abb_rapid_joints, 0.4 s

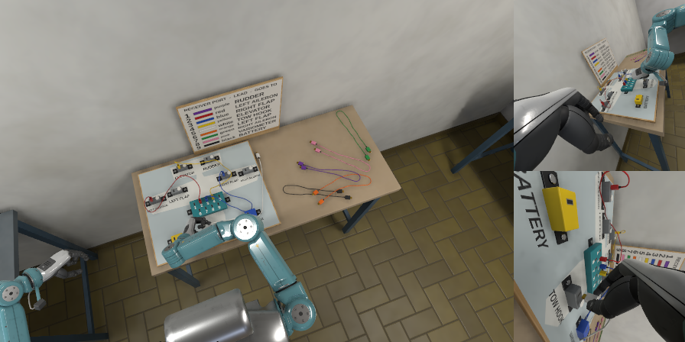R joints 109 -7 -106 89 59 -115 69, 506 -41 77, 1 -75 -66, 100 4 -4, 4, tips 16 33 125, 16 60 126, 6 45 65. L joints 108 83 -70 91 126 -80 -22, 467 391 242, -4 -31 -95, -76 63 -17, 16, tips 15 -25 124, 15 -68 125, 7 -44 74. Torso joints 226. Base. Camera 93 -127 1356, 41 -13 -90, -33 -94 -2
T_ROB_R: MoveAbsJ [109.2,-6.6,-105.9,88.6,59.0,-115.0,69.2], vmax, fine, tool0;
T_ROB_R: g_MoveTo 3.9;
T_ROB_R: Set_thumb [16.4,33.2,124.9];
T_ROB_R: Set_index [15.7,59.6,125.9];
T_ROB_R: Set_middle [6.5,44.5,64.6];
T_ROB_L: MoveAbsJ [107.8,82.6,-69.8,90.7,125.6,-80.4,-22.0], vmax, fine, tool0;
T_ROB_L: g_MoveTo 15.5;
T_ROB_L: Set_thumb [15.1,-25.4,123.9];
T_ROB_L: Set_index [15.2,-68.1,125.1];
T_ROB_L: Set_middle [6.5,-43.8,74.4];
Set_torso [226.3];
Set_base [0.0,0.0,0.0];

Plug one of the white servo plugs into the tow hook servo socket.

T_ROB_R: g_MoveTo 0.0;
T_ROB_R: Set_thumb [17.3,40.7,122.7];
T_ROB_R: Set_index [16.6,52.2,123.7];
T_ROB_R: Set_middle [6.5,44.6,64.3];
T_ROB_L: MoveAbsJ [107.7,82.6,-69.9,90.6,125.7,-80.4,-22.0], vmax, fine, tool0;
T_ROB_L: Set_thumb [15.2,-25.9,124.0];
T_ROB_L: Set_index [15.2,-67.6,125.2];
T_ROB_L: Set_middle [6.5,-43.5,74.0];
Set_base [0.0,-0.2,0.0];
